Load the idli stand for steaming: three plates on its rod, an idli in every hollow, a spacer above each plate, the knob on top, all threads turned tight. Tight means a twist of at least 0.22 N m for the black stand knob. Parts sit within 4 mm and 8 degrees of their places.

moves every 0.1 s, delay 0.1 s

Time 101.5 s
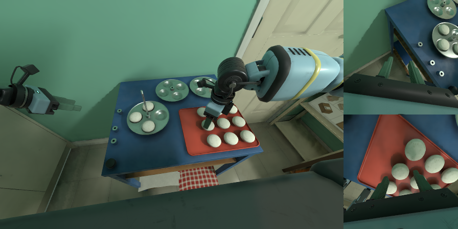C552 R538604318500600500558500581066e612537295 L404588329536580549580500441042e358543229

R500519500
R500512501
R500507500
hold
R500500500
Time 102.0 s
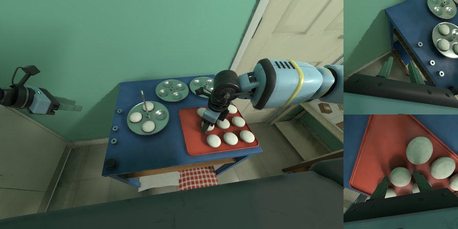C552 R538611318500600500558500581066e611539295 L404588329536580549580500441042e358543229

R500500500500500500482
hold
hold
hold
hold
hold
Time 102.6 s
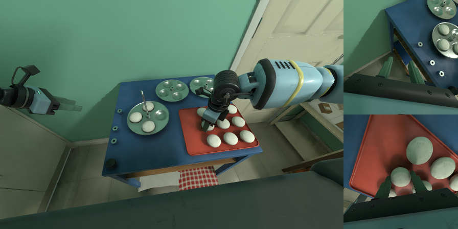C552 R538611318500600500558500581051e611539295 L404588329536580549580500441042e358543229

R499487500500500500497
R496474501
R483471503
R468474507
R457482510e462488520
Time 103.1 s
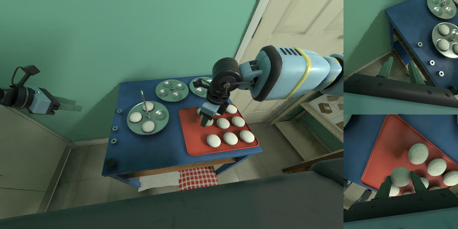C552 R531600319500600500558500581051e605535299 L404588329536580549580500441042e358543229

R451489511e456490520
R450492511
R449492511
R450494511
R450494511
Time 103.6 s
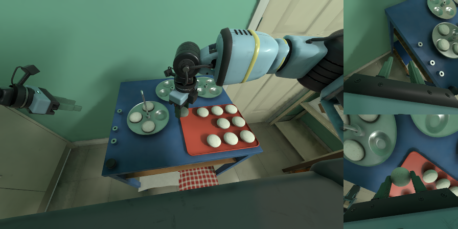C552 R503595325500600500559500581051e578532308 L404588329536580549580500441042e358543229

R453496511
R459499510
R474507506
R489512503
R498509501e498501500
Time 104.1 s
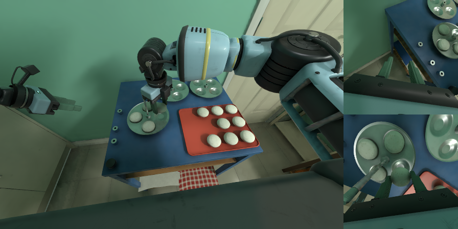C552 R485596329500600500558500581051e560534309 L404588329536580549580500441042e359543229

R500503501
hold
hold
R501500500
hold
hold
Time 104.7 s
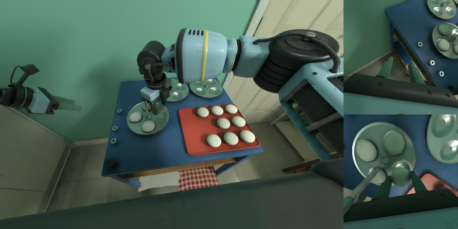C552 R485597329500600500558500581051e560533309 L404588329536579549580500441042e358543229

hold
R500512500
R501522500
R501523500
R500517500500500500516
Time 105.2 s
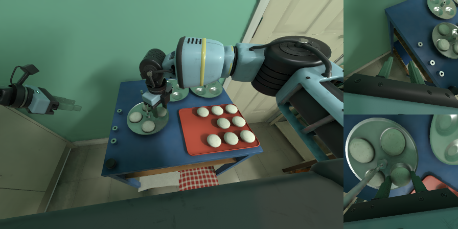C552 R486604329500600500558500581051e560537309 L404588329536580549580500441042e358543229

R500510500
hold
hold
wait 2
R500488500 L512505501500500500497
R502476500501501501500 L526510502500500500497
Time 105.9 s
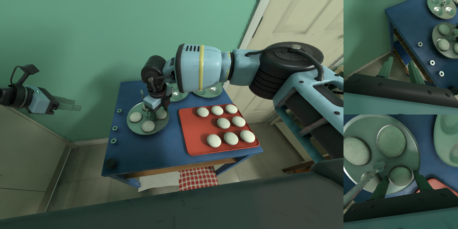C552 R486606329500600500558500581067e560538309 L404588329536579549581500441040e359543230

R510467503503501504500 L538515502
R520463507505501506500 L545518503
R529465510507502508500 L546521505
R534470510509503510500 L540521507
R537472511509503511500e555489487 L526518507
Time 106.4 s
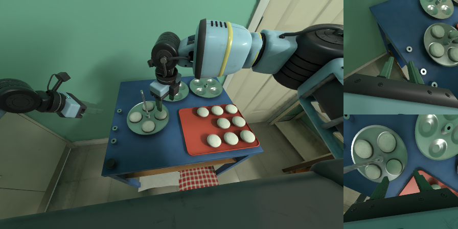C552 R495588332490599509561499579067e580529307 L426598331536580548580500441039e363547242

R537471511509503511500e554491483 L514514506
R536470511509503511500e551494480 L505508504
R536471511509502511500
R537470511509502511500
R537471511509503511500
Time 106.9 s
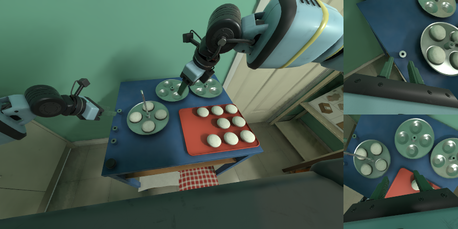C552 R516572339470591527565499576067e608527295 L432603333536580549581500441039e365549246

R534472511509503510500
R531475510508502509500
R523482507505502506500
R514489504503501504500
R506494502502500502500
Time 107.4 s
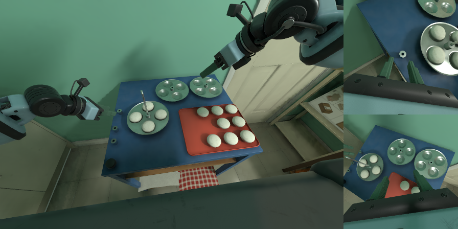C552 R532559344457581540569500573067e623530284 L431602333536580549580500441039e365549246

hold
hold
hold
L505504505
L510508509
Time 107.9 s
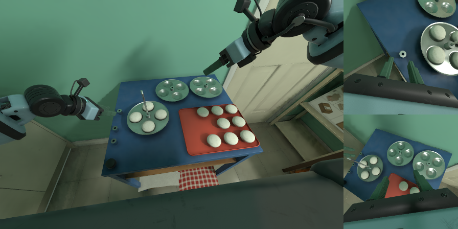C552 R533558344456580541568500573067e623530284 L432603334536580549581500441039e365549247

L512512511e510502517
L511513512
L508511509
L505509505
L502504503
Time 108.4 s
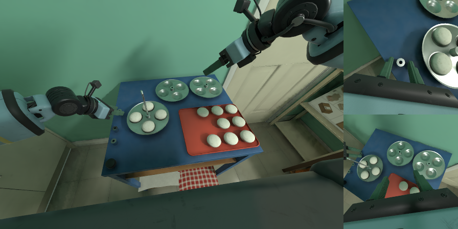C552 R533558344456580541568500573067e623530284 L437609339536580548581500441039e369551254

hold
hold
L500500500500500500461
hold
hold
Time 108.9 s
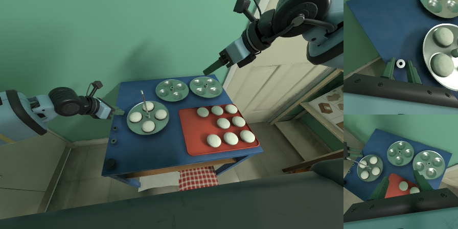C552 R533558344456580541568500573067e623530284 L437610340536580549581500441021e370551254

hold
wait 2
L501486500
L502470501
L506457504
L511450506e504479508
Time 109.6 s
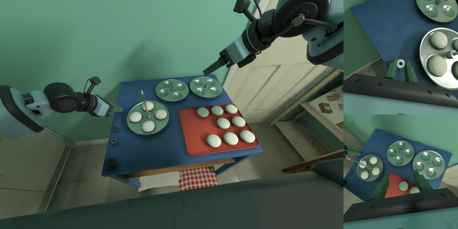C552 R533558344456580541568500573067e623530284 L438601340536580549581500441020e370547254

L518448506e509476514
Re500496499 L524451503
L531456495
L536462488
L540468484
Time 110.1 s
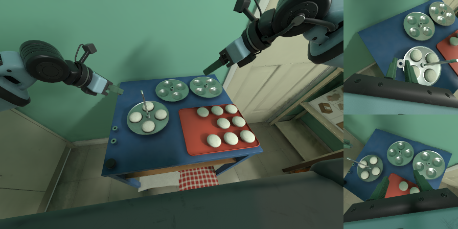C552 R533558344456580541568500573067e623529284 L451575340536580548581500441020e375536262

L542469481
L541471480
L537476482e517480513
L526489488
L514502493
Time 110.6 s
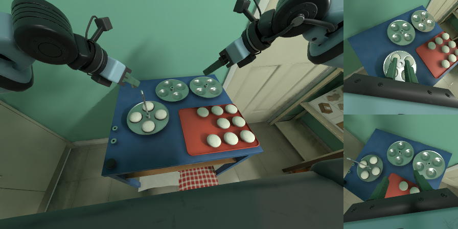C552 R533558344456580541568500573067e623529284 L472560330536580549580500441020e384526269

L506505497
hold
hold
hold
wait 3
L500506500
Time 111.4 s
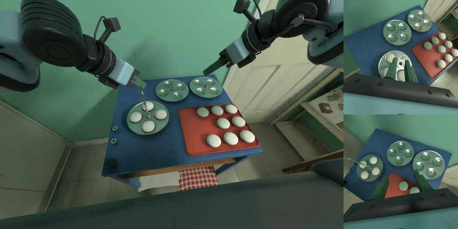C552 R533558344456580541568500573067e623529284 L474562329536580548580500441020e385527270

L499511501
L499513501
L499512500
L500512499
L500510500
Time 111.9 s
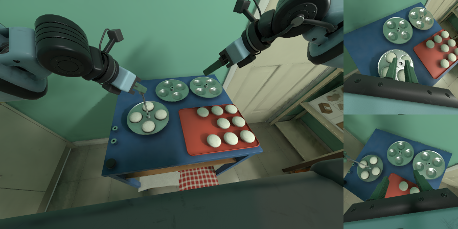C552 R533558344456580541568500573067e623529284 L474568329536580548580500441020e384530270

L500506500
hold
hold
hold
L500510500
L500522500
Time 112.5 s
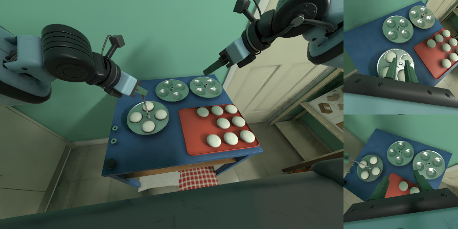C552 R533558344456580541568500573067e623529284 L474570329536580549580500441020e384532271

L500530500
L500533499e500513501
L500534499
L500534499
L500532499
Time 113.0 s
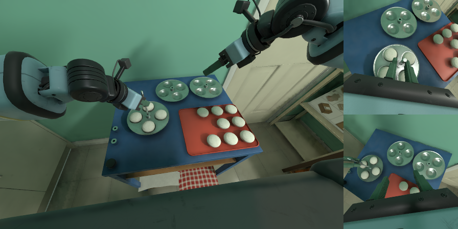C552 R533559344456580541568500573067e623529284 L474588329536580549581500441020e384541271

L500527499
L500520499
L500513499
L500506499
L500502499500500500520
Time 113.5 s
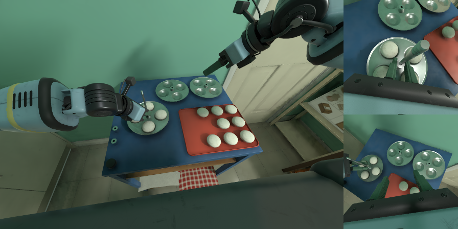C552 R533559344456580541568500573067e623529284 L474599329536579549581500441020e384547271

hold
L500500499
hold
hold
hold
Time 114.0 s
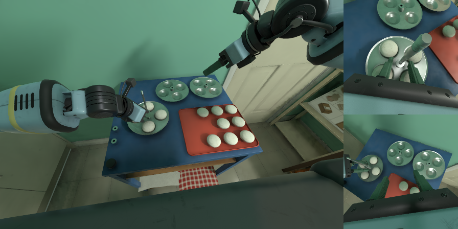C552 R533559344456580541568500573067e623529284 L474599329536580549581500441040e384547271

R494508506500502500476 L495489495
R487517512500504500500 L488478489e489485490
R480525517500506500500 L476472489e479481480
R476529522500508500500 L465471492500499500500e474482472
R474532523500508500500 L458472497500497500500
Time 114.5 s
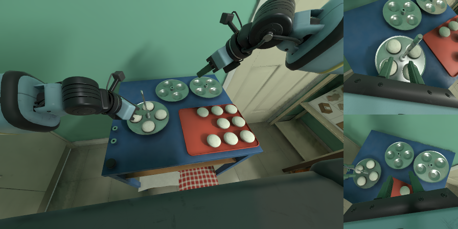C552 R525568351460580545575500567043e615531291 L464588325535579549581500441040e375540263

R474533523501508500500 L454475500499497500500
R475534523501508500500 L453476502499498500500
R475533523501508500500 L453476502500497500500
R475533524500508500500 L453476502500497500500
R475532524500508500500 L454476502500497500500
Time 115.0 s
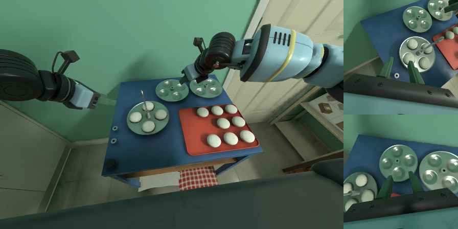C552 R510587364467580550584500555043e598538302 L438574325533579551584500446040e364537244

R478531522501507500500 L453476503500497501500e490494473
R482529519501505500500 L454476502500497501500
R488522515500503500500 L456477502
R493514510 L460480501499498500500
R498506505 L469484501500498500500
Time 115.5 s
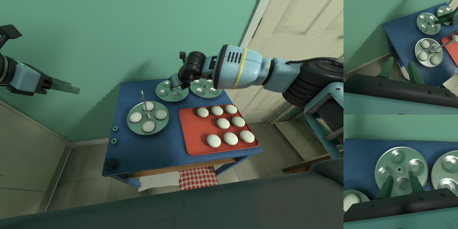C552 R501600373471580553588500548043e585545307 L414561326530580552586500450040e360535232

R500502501 L481490501500498500500
L491495501
hold
hold
hold
R496505503
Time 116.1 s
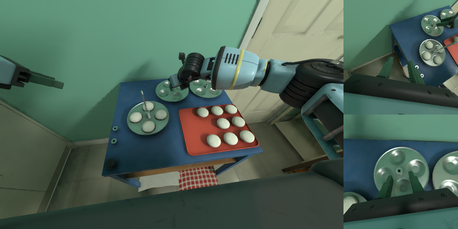C552 R501601373471580553588500548043e584546307 L409559326530580553587500451040e359535230

R493511507
R492516510
R492516511
R494514508
R497509506
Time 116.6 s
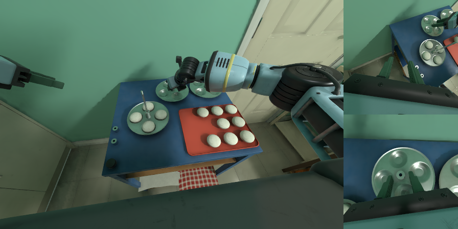C552 R497608378471580552588500548043e578550308 L409559326529580553587500451040e359535230

R499504503
hold
hold
R500500500501500500460
R500500500500500500460
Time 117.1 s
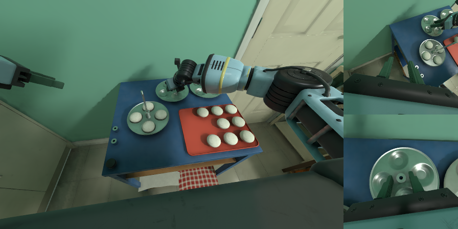C552 R497609379471580553588500548043e577551308 L409559326529580553587500451040e359535230

R500500500500500500460
R500500500500500500472
R500500500
hold
hold
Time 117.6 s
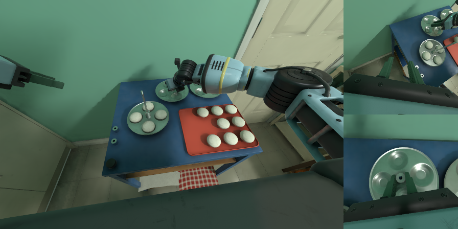C552 R497609379471580553588500548024e577551308 L409559326529580553587500451040e359535230

hold
R500486500
R499472498
R495459492500498500500
R491454484500495500500
R489451480500493500500
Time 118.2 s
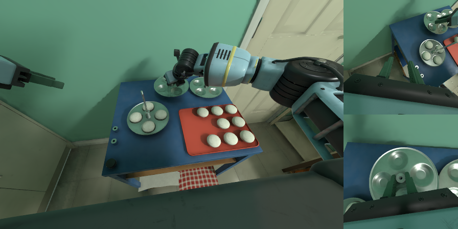C552 R495594375469580552586500551024e579543308 L409559326530580553587500451040e359535230

R487454477500492500500
R486455475500492501500
R486454475500492500500e503475497
R486454475500492500500e500474497 Le500502500
R485456473500491500500e500477496
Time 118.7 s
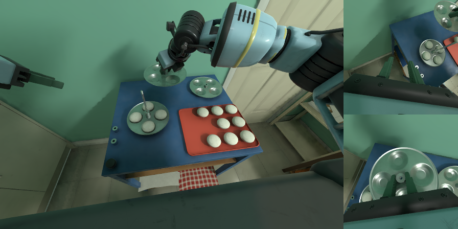C552 R488568361462580547577500563024e581529307 L409558326530580553587500451040e359535230

R483462468500491500500
R481471463500491500500
R477482458500491501500
R476494455500491500500
R476503456500492500500
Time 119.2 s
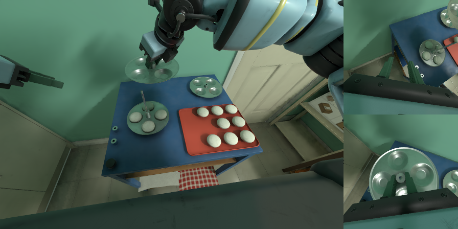C552 R477555340455580540565499576024e578522306 L409558326529580553587500451040e359535230

R479507460500493500500
R486511473499495500500
R493512487
R498508497 L500500500
R500503499
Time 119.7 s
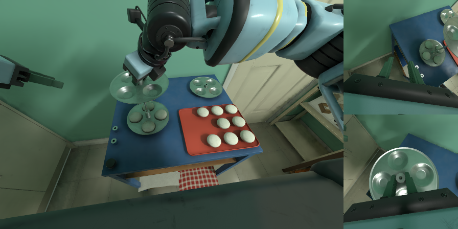C552 R471560327452580536560500580024e575523306 L409558326529580553587500451040e359535230

hold
hold
hold
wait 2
R500505501
R499511501e499504501
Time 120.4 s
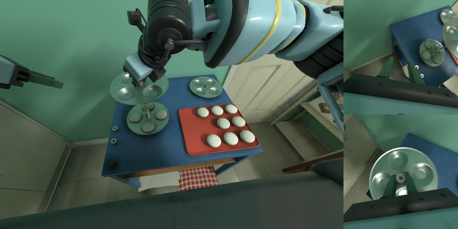C552 R471561328452580536560500580024e575524307 L409558326529580553587500451040e359535230

R499514500e500504501 Le501496500
R499512499e501505501
R500511500e501505501
R500510500
R500506500
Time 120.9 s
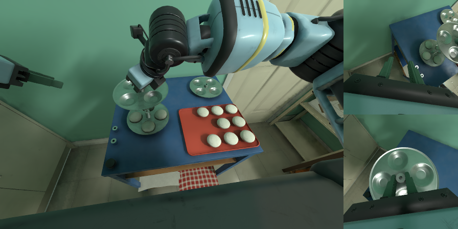C552 R471568328452580536560500580024e575526307 L409558326529580553587500451040e359534230

hold
hold
R501511500
R501524500
R500533500
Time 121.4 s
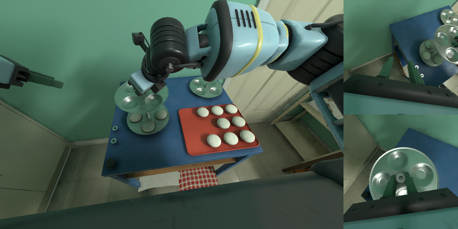C552 R471574328452580536560500580024e575530308 L409558326529580553587500451040e359534230

R500535500501500500500
R500535500
R501531500
R501522500
R500514500
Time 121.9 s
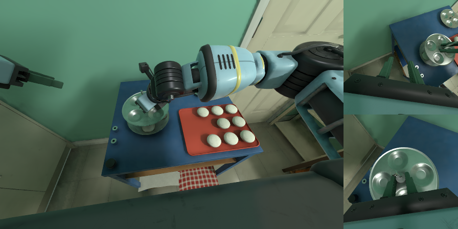C552 R471591327452580536560500580024e575539309 L409558326529580553587500451040e359534230

R500506500
R500502501500500500519
hold
R500501500
hold
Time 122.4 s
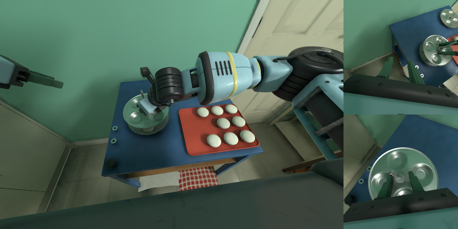C552 R471593328451580536560500580042e575540309 L409558326529580553587500451040e359534230

hold
hold
R506490495
R513480491
R520480493498505500500
R524488497495510499524
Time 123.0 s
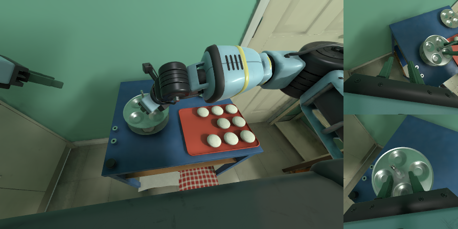C552 R476587325453580537562501578043e579537308 L409558326530580553587500451040e359534230

R525495501493513498500e514489496
R524500504492515498500e511493497 Le500500500
R524503505492516499500e511497497
R524505505492516499500e512500497
R524502506492515498500e510497497
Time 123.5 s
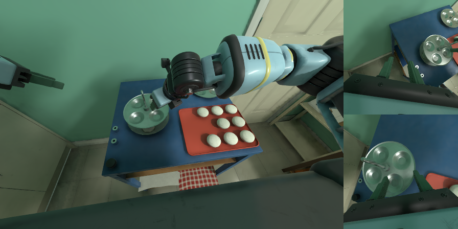C552 R489587327465586536581509558067e586535306 L409559326530580553587500451040e359534230

R524505505492515498500e508502498
R523503505492516498500e509501497
R524502505492516498500e509499497
R524502505493516499500
R525506504492516498500
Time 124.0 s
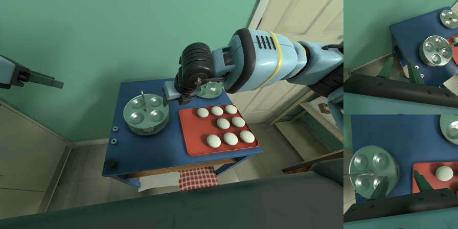C552 R503588330479593531595512529067e592534304 L409558326529580552587500451040e359534230

R523501505492515498500
R523504504492515498500
R524504504492516498500
R524503504492516498500
R524503504492516499500
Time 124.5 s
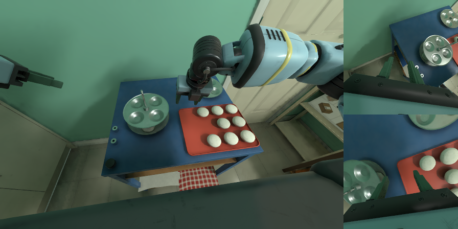C552 R516590333490597521599511498067e597535303 L409558326529580553587500451040e359534230

R523503504493515499500
R523503503493515498500
R523502503492516498500e508499496
R523503504492516498500e508499496
R522504504492515498500e506500497
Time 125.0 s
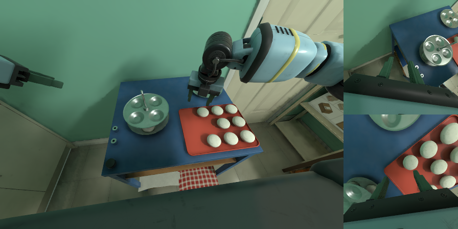C552 R529591335497600509594505467067e602535300 L409558326529580553587500451040e359534230

R519508503493514499500e506502497
R515510502494512499500e504503498
R510514501e503507499
R505516501499502499500
R502510500
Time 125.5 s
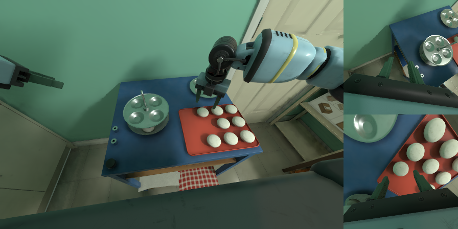C552 R536598336500600500587500451067e604538299 L409558326529580553587500451040e359534230

R500502501
hold
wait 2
R499508499
R499517499
R499522499
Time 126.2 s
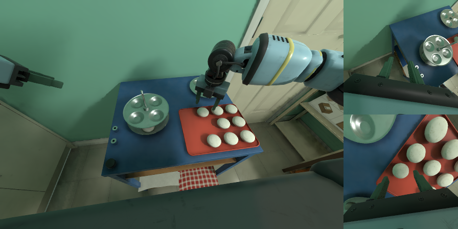C552 R535601336501600500587500451067e604540300 L409558326529580553587500451040e359534230

R499523500
R500519500
R500513500
R500506500
hold
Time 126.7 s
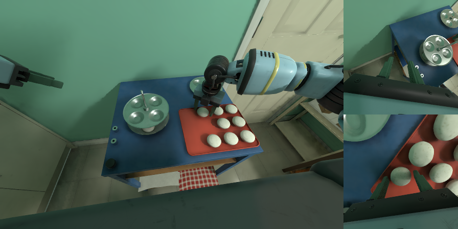C552 R535610336500600500587500451067e603544300 L409558326529580553587500451040e359534230

hold
R500500500500500500482
hold
hold
hold
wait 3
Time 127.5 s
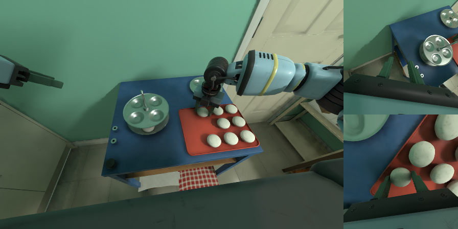C552 R535610336500600500587500451053e603544300 L409558326529580553587500451040e359534230

hold
hold
R500500500500500500496
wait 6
R499486500
R496472500500499500500
R483466503500496500500
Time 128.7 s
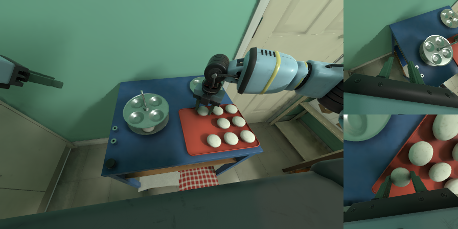C552 R534604336500600500588500452051e603542300 L409558326529580553587500451040e359534230

R467468507500492500500e473484512
R456474510500489500500e460486516
R451480511500488500500e455490515
R450482511500488500500e451492513
R450481511500488501500e449491510
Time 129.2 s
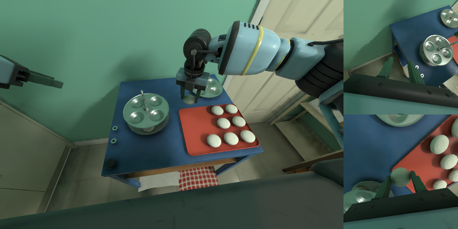C552 R511591341501600500595499470051e581535307 L409558326529580553587500451040e359534230

R450482511500488501500
R450483511501487500500
R450484508501487500500
R449484505501487500500
R449488496501487500500
